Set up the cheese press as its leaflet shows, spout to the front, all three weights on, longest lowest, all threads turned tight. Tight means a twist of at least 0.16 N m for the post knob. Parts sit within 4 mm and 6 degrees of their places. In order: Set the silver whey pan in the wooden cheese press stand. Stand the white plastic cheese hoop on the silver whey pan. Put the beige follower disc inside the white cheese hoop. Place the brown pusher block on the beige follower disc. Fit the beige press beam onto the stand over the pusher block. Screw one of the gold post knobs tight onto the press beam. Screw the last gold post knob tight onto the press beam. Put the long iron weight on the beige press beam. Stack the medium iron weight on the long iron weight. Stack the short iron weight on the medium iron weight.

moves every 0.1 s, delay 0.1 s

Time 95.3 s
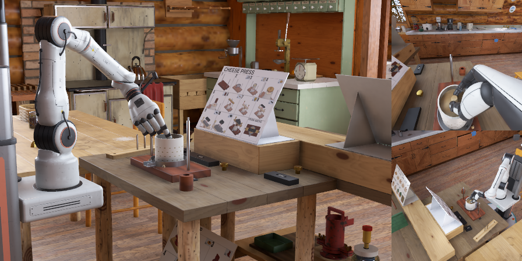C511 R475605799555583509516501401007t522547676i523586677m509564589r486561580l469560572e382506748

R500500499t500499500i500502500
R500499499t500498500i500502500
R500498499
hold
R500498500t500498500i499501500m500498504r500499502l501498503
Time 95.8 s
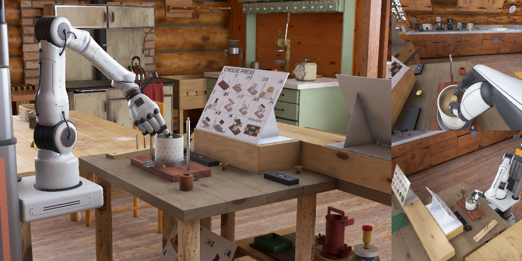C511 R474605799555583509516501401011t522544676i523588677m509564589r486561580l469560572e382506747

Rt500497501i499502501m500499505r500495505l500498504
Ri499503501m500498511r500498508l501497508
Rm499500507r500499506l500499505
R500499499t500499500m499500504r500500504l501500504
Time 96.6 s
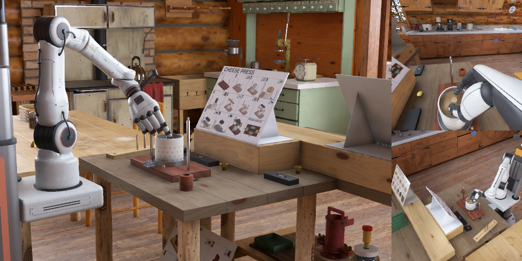C511 R474600799555583509516501401015t521541676i522592678m509562602r486557592l469557583e381506746

R500474500m500500503r500500503
R501467500m500500503l501499501
R501457499l501499501
R501450499
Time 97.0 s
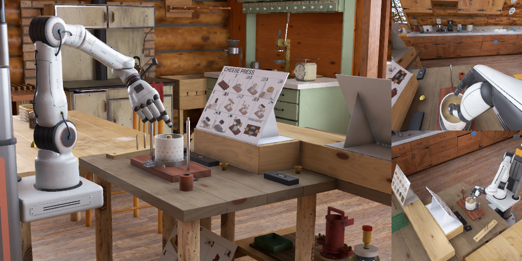C511 R474584799554583510516501401015t521541676i522592678m509561605r486557594l470556584e378506741

R500453499
R501463500
R501475500
R501483500
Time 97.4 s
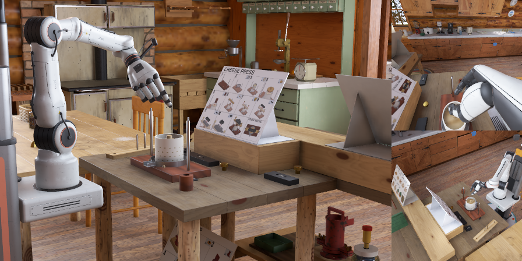C511 R474570799554584510516501401015t521541676i522592678m509561605r486557594l470556584e376506738

R501492500
hold
R500500499
hold
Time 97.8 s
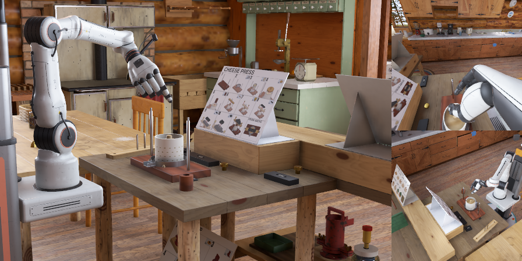C511 R475568799554583510516501401015t521541676i522592678m509561605r486557594l470556584e376506738

hold
hold
B499496500
B496486500
B492472500
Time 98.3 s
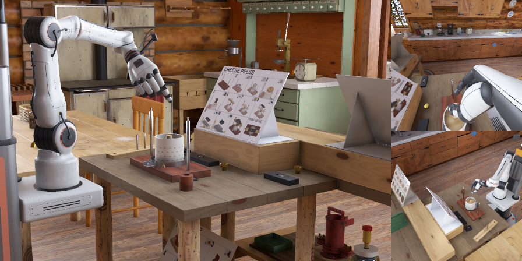C511 R475568798555583509516500401015t521541676i522592678m509561605r486557594l470556584e377506736

B488458500
B486449500
B485446500
B485447500
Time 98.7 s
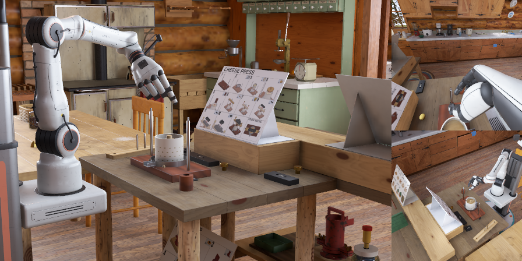C511 R483568777555583509516501401015t521541676i522592678m509561605r486557594l470556584e385506716

B487452500
B490463499
B494477499
B497490500
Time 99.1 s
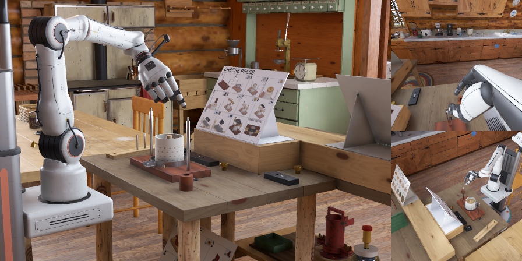C511 R490568762554583510516501401015t521541676i522592678m509561605r486557594l470556584e391506700

R499500502
hold
hold
hold
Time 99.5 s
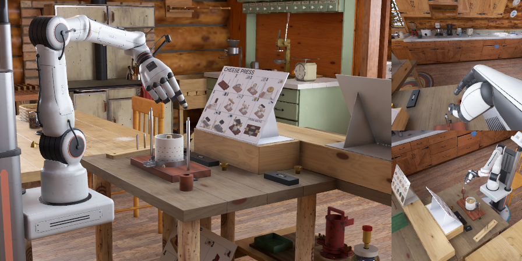C511 R490568761555583509516501401015t521541676i522592678m509561605r486557594l470556584e391506700

R501507492t500497500i500503500
R501516484t500491500i500509500
R502529475500501500500t500486500i500514500
R502539470500503500500t500485500i500516500
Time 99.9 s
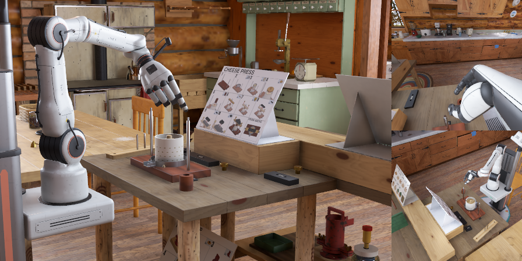C511 R491575755555583509515501401028t521532677i522601678m509562605r486557594l470556584e389507697

R502545470500507500500
R502546471500510500500
R502546472500512500500t500498500
R502546472499513500500
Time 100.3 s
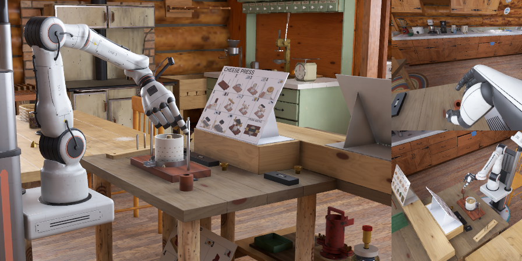C511 R492593744556583504505501400043t521523676i522611678m509562605r486557594l470556584e390506700

R502539477499510500500
R501533483500507500500
R500524489500504501500
R499516495
